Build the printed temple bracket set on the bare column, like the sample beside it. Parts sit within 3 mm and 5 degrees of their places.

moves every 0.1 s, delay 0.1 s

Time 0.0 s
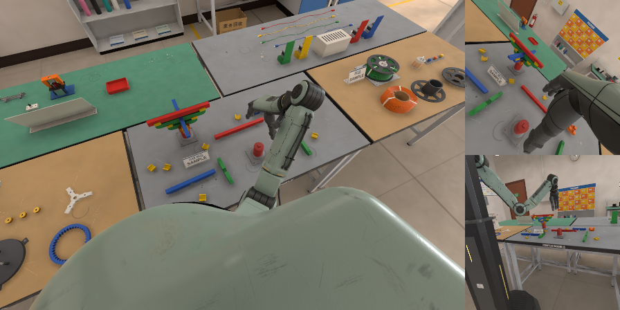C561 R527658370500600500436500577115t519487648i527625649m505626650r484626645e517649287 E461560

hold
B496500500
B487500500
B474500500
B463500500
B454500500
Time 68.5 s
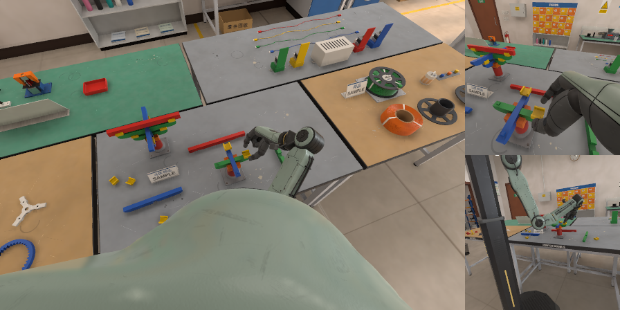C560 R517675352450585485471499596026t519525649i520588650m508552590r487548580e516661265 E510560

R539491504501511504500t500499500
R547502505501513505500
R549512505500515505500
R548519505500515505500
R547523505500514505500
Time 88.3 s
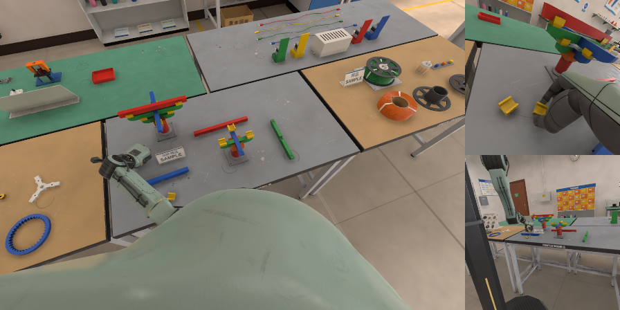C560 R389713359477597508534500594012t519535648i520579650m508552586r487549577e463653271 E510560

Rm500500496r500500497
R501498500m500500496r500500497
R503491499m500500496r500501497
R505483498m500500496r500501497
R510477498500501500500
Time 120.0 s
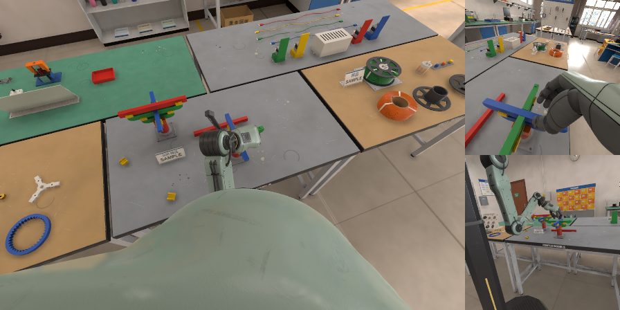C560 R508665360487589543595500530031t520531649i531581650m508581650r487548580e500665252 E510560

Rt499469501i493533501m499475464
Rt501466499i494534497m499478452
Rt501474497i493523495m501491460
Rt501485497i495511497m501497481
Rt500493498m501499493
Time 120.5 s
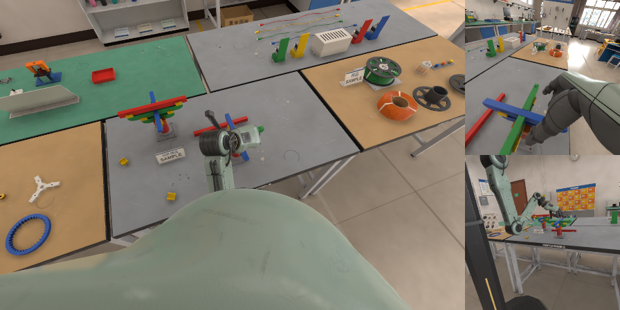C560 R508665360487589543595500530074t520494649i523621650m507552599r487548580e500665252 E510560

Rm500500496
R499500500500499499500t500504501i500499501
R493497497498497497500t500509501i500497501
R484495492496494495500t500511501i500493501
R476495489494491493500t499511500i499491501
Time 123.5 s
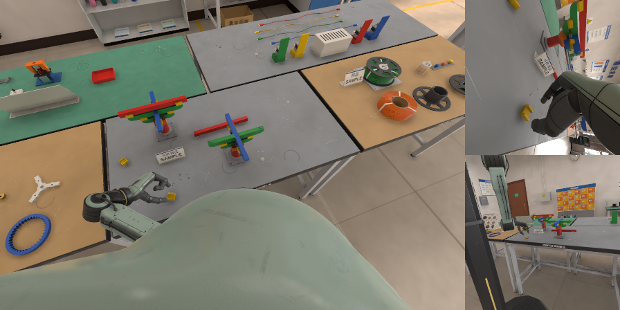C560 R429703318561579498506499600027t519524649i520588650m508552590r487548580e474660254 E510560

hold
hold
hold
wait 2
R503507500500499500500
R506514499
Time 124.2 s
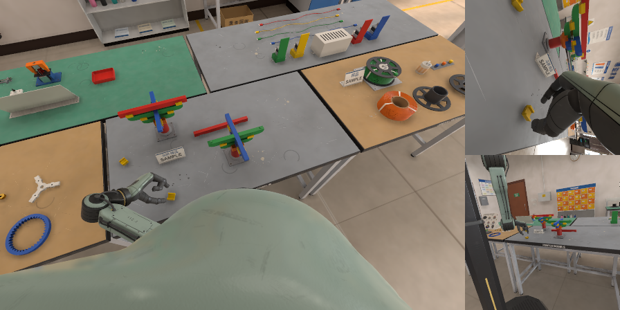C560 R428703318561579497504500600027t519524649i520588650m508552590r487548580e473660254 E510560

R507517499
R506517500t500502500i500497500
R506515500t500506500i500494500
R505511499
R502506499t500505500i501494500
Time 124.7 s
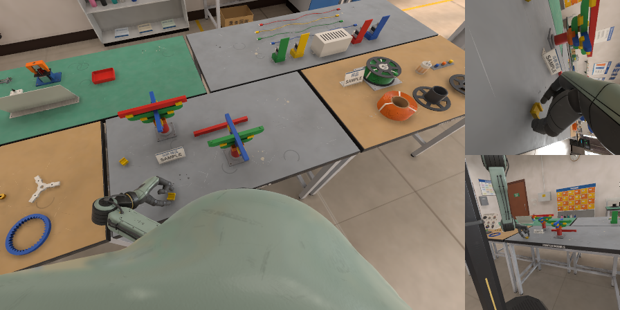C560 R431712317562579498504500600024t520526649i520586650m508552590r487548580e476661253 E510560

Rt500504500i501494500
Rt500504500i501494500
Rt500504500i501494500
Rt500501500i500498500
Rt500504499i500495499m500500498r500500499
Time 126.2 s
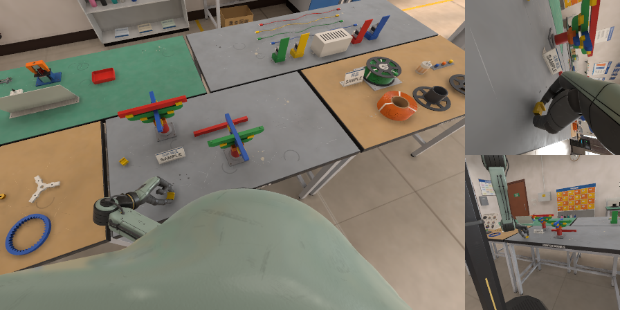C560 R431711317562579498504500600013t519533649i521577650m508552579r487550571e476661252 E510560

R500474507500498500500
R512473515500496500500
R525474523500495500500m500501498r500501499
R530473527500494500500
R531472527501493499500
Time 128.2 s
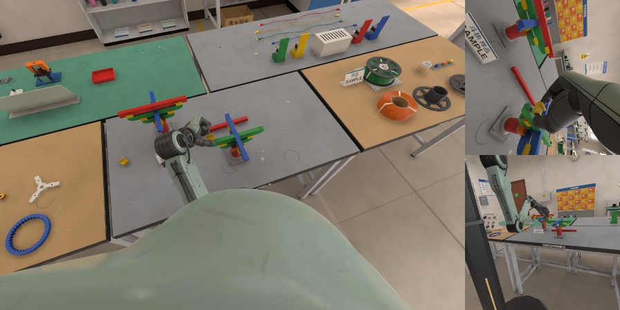C560 R476667362558579521467498595014t519533649i521577650m508554575r487551568e492663258 E510560

hold
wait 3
R500503499
R500505499499500500500
R500506500
R500506500
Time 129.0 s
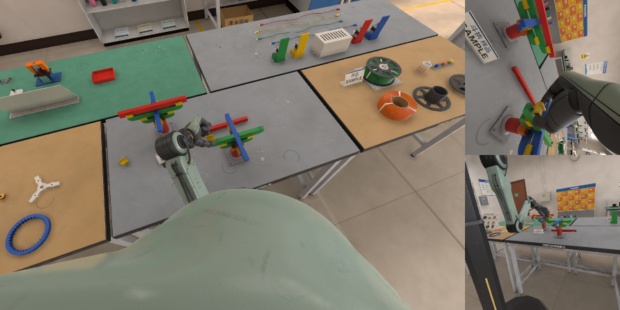C560 R476668362558579521467499595014t519533649i521577650m508554575r487551568e493664257 E510560

R500505500
R500504500
hold
R500501500
hold
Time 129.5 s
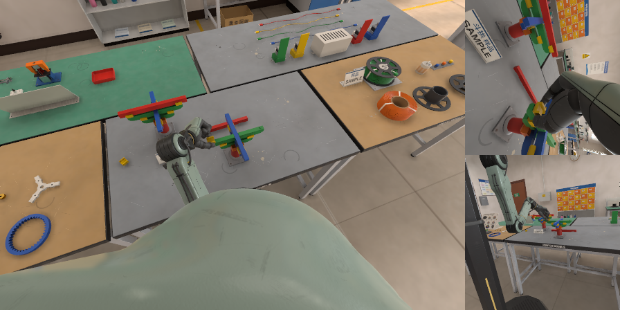C560 R476671362558579521467499595014t519533649i521577650m508554575r487551568e493664256 E510560

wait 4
Rt501506499i501495499
Rt499500500i500499500
Rt500499500i500501500
hold
Rt501499500i500501500
Ri500501500
Rt500495500i499505500m500500501r500500501
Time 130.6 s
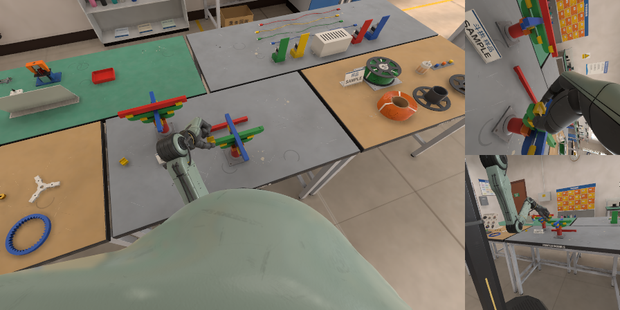C560 R476671362558579521467499595016t519531649i520579650m508554575r487551568e493664256 E510560

Rt500493500i499508500m500499506r500498505
Rt500495500m500498509r500499506
Rt500499500m500498509r500499506
Rm499500507r500499506
Rm500500503r500499506
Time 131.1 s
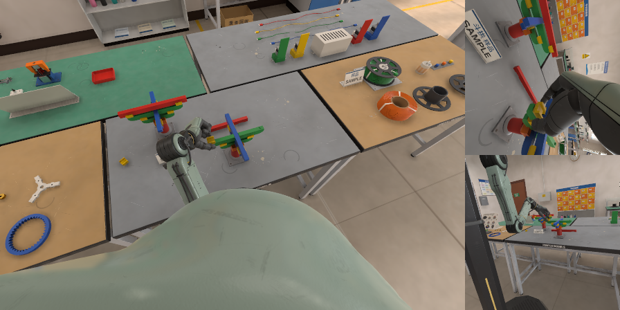C560 R476671362558579521467499595025t519525649i519587650m508552584r487550574e493664256 E510560

Rm500500503r500499504
Rm500501503
hold
hold
R499491499
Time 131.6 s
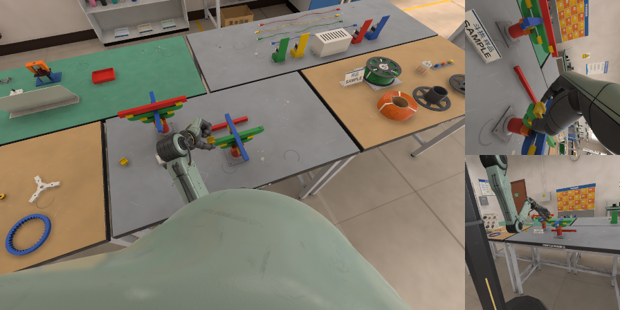C560 R476671362558579521467499595025t519526649i520587650m508552589r487549579e493664256 E510560

R496482499500501500500t500499500
R486479499501503505500t500498500i500501500
R477483498501506510500
R470489497502508513500
R467496497503508515500
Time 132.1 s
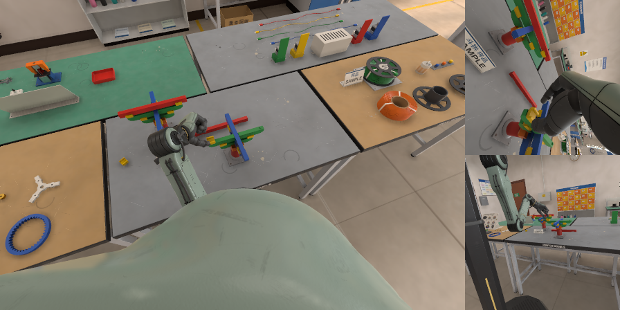C560 R470663361552583519472495596027t519524649i520588650m508553590r487549579e489662261 E510560

R467502497503509516500
R467508497502509516500
R466513497502508516500
R466516497503508516500
R467520496503509516500
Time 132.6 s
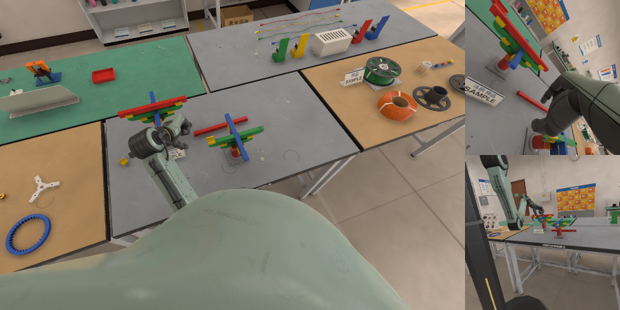C560 R450666359529594517492485599028t519524649i520588650m508553590r487549579e485661263 E510560

R467522496503509516500
R467522496503509516500
R467522496503508517500
R466522496503508517500
R466522496503509516500
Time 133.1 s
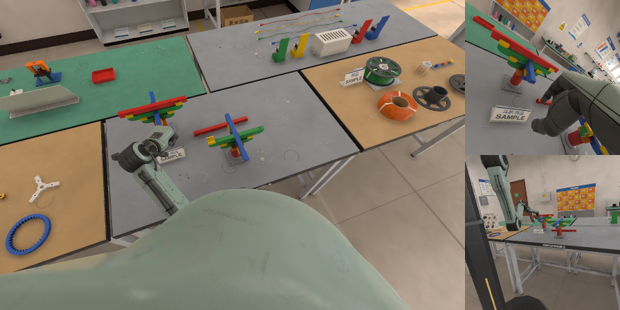C560 R430678357502598519514480597028t519524649i520588650m508553590r487549579e484662259 E510560

R467521496503509516500
R467521496503509517500
R466521496503508517500
R466520495503508516500
R467519495503509516500
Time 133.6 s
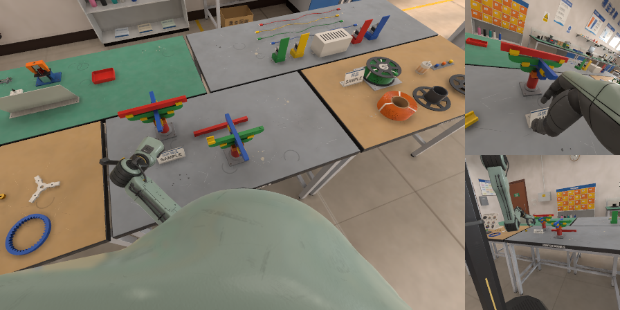C560 R410690355476593527536483592028t519524649i520588650m508553590r487549579e482662257 E510560

R466518496503509517500
R466517496503509517500
R467516495503509516500
R468515496503508515500
R472514496502507513500
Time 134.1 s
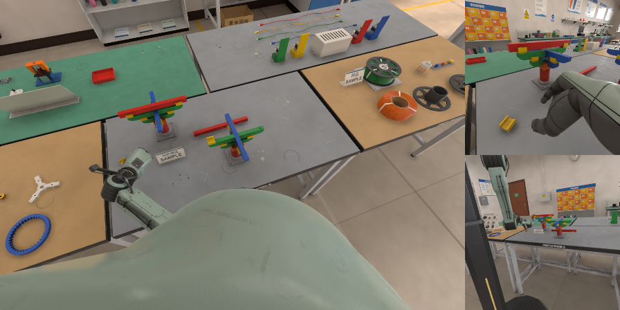C560 R392699353456582537554491584028t519524649i520588650m508553590r487549579e475660258 E510560

R479510497501505510500
R487506498501503507500
R494502499
R498501499500501501500
R499500500
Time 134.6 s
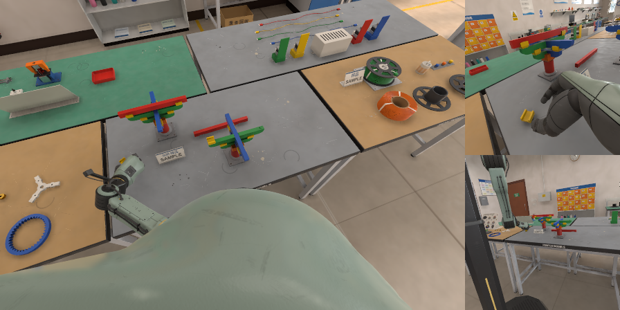C561 R380704352446571545563500577028t519524649i520588650m508553590r487549579e468658259 E510560

hold
hold
hold
R501500500
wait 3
R496505504
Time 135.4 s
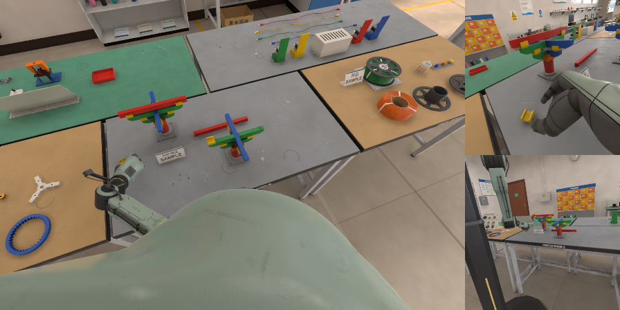C560 R379704352446571545564500577028t519524649i520588650m508553590r487549579e468658260 E510560

R492510507500500501500
R489512509
R489513510
R488512509
R490512508t500503500i500497500
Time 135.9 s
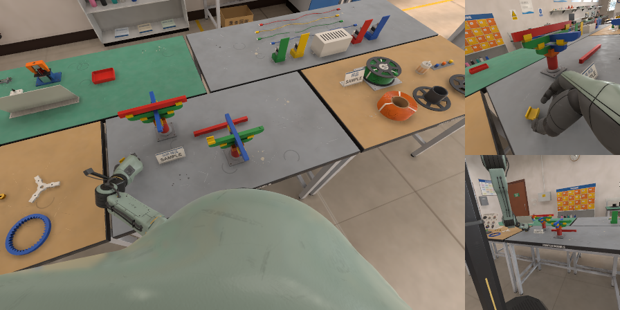C561 R375710356445570545564500577028t519524649i520588650m508553590r487549579e462655263 E510560

R492510507t500506500i500493500
R494507505t500506500
R496503502t500506500i501493500
R499502500t500505500i501493500
Rt499505500i501493500
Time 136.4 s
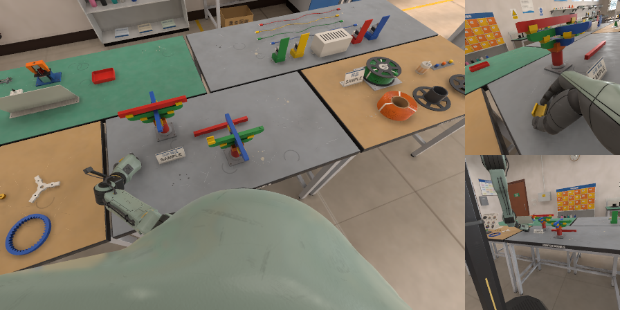C560 R370714359445570545564500577018t520530649i520582651m508553590r487549579e456650267 E510560

Rt499505500i501493500
Rt499504499i500495499
Rt499507498i501492498m500500497r500500498
Rt499511497i501489496m500499496r500500496
hold
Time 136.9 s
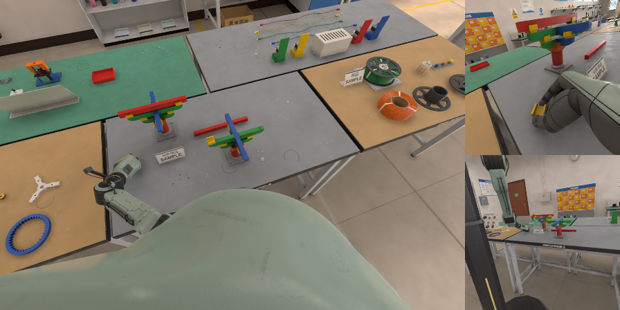C560 R370714360445570545564500577014t521532649i521577651m508553589r487549579e455650268 E510560

Rt499513497i501489497m500500496r500500497
Ri502489497m500500496r500500497
hold
Rm500500496r500501497
R502500500m500500496r500501497
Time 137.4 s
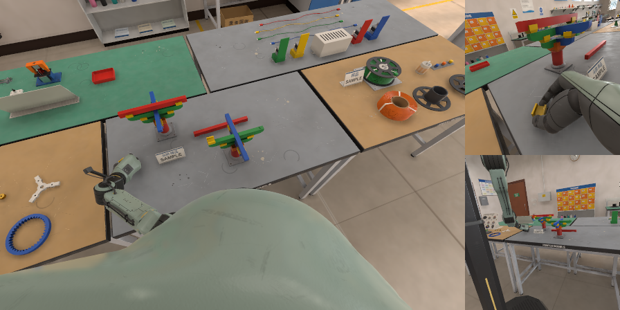C560 R370714359445570545564501577013t521532649i521576650m508552583r487549573e455650268 E510560

R506495497
R510488492t500513497m500500497r500501497
R514482488t502509498i501492498m500501497r500501497
R517477488i501493498r500501498
R523474493500501500500t502510498i501492498m500501499
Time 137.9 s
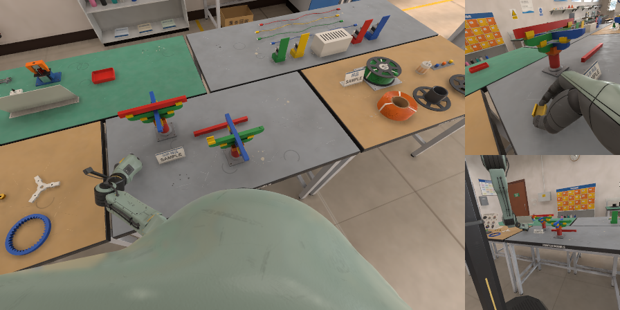C561 R374711357445571545564500577013t519532649i521576650m508552578r487550569e462654263 E510560

R528472500500502500500t501511498i501490498r500501500
R533469505500503500500t501512497i501489497
R537466506500504500500t501512497i501487497
R538465506500504500500r500500499
R538464507501504500500m500501499
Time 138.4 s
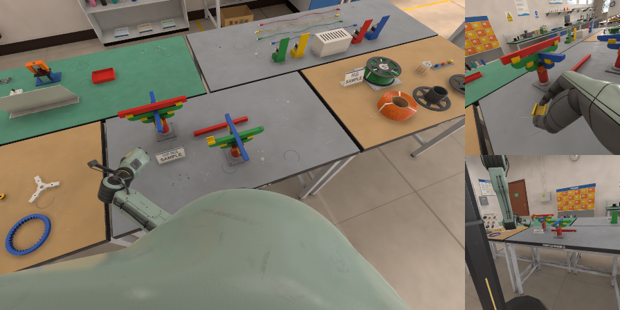C561 R389695356447571546566501575013t520533649i521577651m508554576r487551568e475660258 E510560

R538464507501504500500
R538465507500504500500
R539466508500505500500
R540468508500505500500
R544473508500505500500
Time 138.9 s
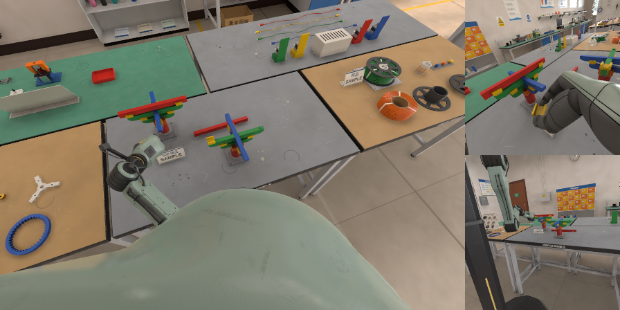C560 R412673359450571550572501569014t520533649i520576651m508555575r487551567e484663255 E510560

R547479508500505500500
R548486509501505500500
R550492509501506500500
R551496508500506500500
R550499508500506499500t502511498i502489497
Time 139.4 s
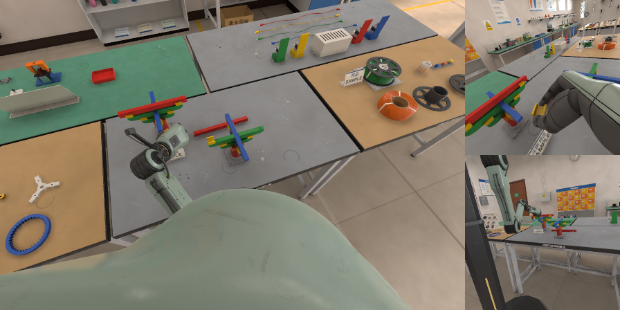C560 R439663364455570555578501562014t520533649i521576651m508555575r487551567e492664252 E510560

R551500509501506499500t502510498i502490497
R551501508500506500500t502511498i502489497
R551501508500506500500t501513497i501488497
R551500509500506500500
R551502508500506500500t501512497i501489497
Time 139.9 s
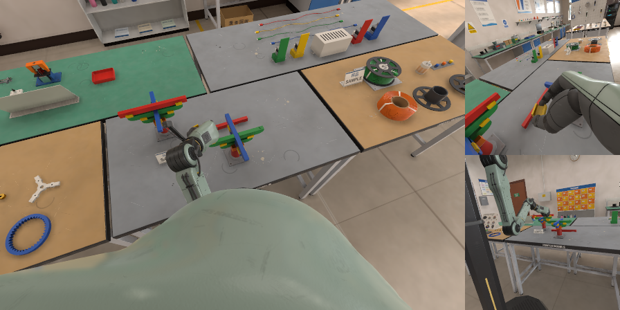C560 R468663369460570559584502554014t521532649i521576651m508555575r487551567e499665247 E510560

R551502508501506499500i502488497
R551503508500506499500
R550504508500506500500
R550505509500506500500
R550506509500506499500
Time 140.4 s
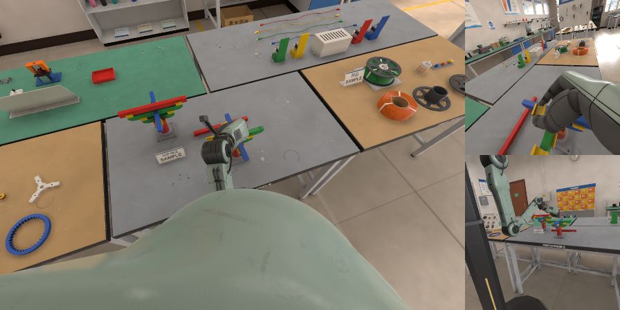C560 R496664374466571562589502546014t521533649i521576651m508555575r487551567e501665245 E510560

R549505508500505499500
R547505508500505500500
R540504507501505500500
R532504505500504499500
R522503504500503499500
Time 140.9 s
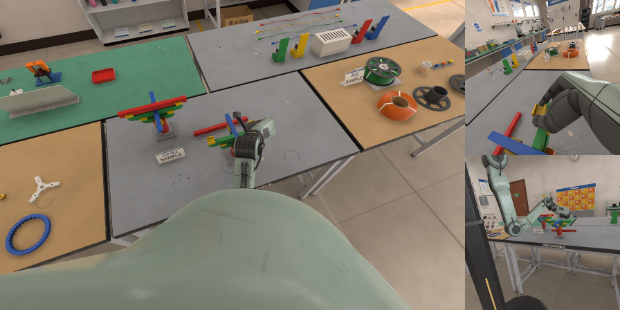C560 R521667378471571565592503538014t521533649i521576651m508555575r487551567e503665249 E510560

R513502503t501511498i501490497
R507501501500502500500t501510498
R503500500t501506499i500494498m500499501r500500501
Rm500499503r500499502
Ri501494499m500499504r500499503
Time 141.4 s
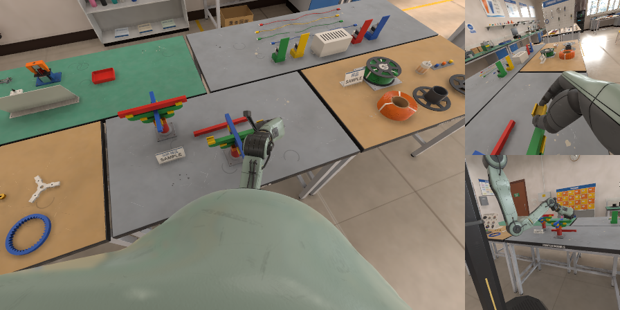C560 R530668379474571566594502534014t521532649i521576650m508554575r487551567e503665251 E510560

Rt501507499r500499503
hold
hold
hold
R500504499501500500500
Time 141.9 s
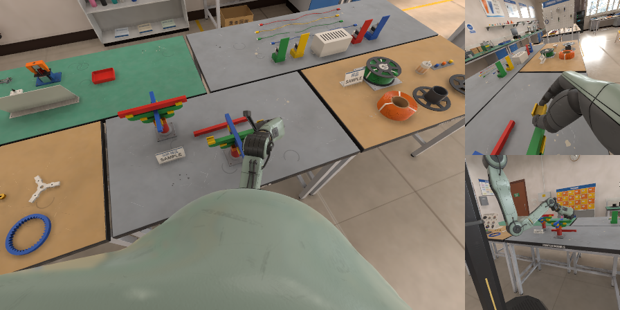C560 R530668379474571566594502534014t521533649i521577651m508553579r487550571e503665251 E510560

R499507499m500500501r500500501
R499508499
R500506500
R500504500
hold
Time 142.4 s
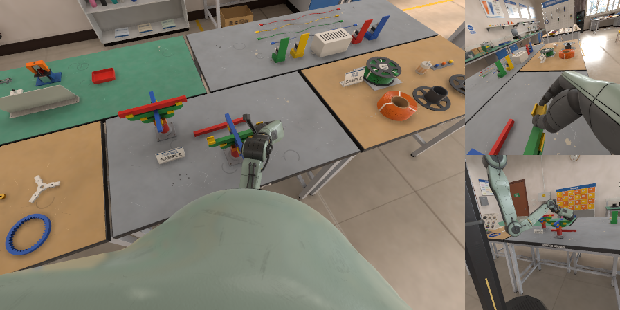C560 R530671379474570567594502534014t521533649i521577651m508553580r487550572e503665249 E510560

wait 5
Rt500503499i500496499
Rt499500500i500499500
Rt500499500i500501500
Ri500501500
Rt500499500i500501500
Rt500499500i500501500
Rt500495500i499505500
Rt499492499i499508499m500500503r500499504
Rt499488499i499510499r500499506
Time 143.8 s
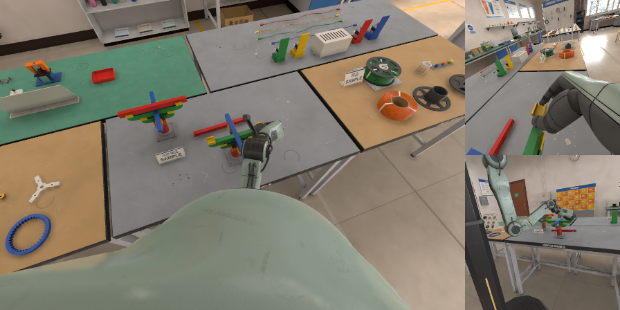C560 R530671379474570567594502534017t521530649i521579651m508553580r487550572e503665249 E510560

Rt498488499r500499506
Rm500500503
Ri500501500m499499506r500499502
R501497499
R502492496t499500500m500500504r500500501
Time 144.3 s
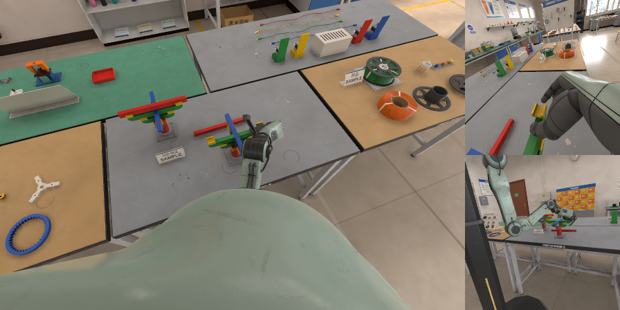C560 R530671379474570567594502534036t520516648i519590650m508553586r487549579e503665249 E510560

R503486492t500504500
R504483489t500507501
R506484486
R507488483t500504500
R506492484
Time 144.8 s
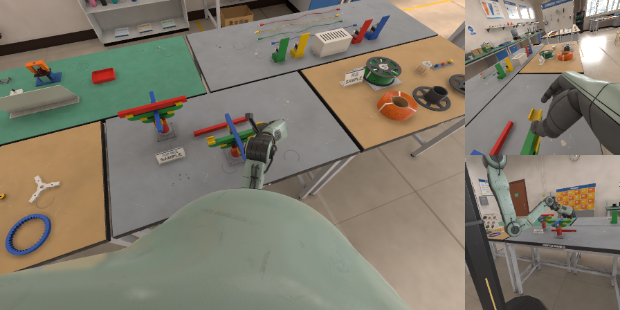C560 R532664374474570567594502534031t519521649i520590650m508553589r487548580e503665247 E510560

R504495488
R502497493
R501499497
hold
hold
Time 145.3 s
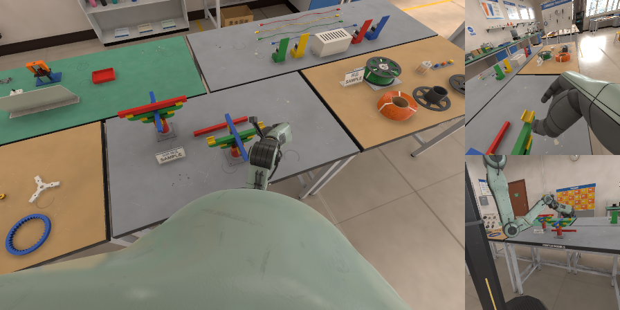C560 R534662368474570567594502534030t519523649i520590650m508553589r487548580e502665244 E510560

hold
Rt500496501i501505501m499500505
Rt500485502i502513502m499503523
Rt500474501i506525501m498527549
Rt500471499i507529498m500564553
Rt500478497i507520497m501561534
Ri506510497m502546510
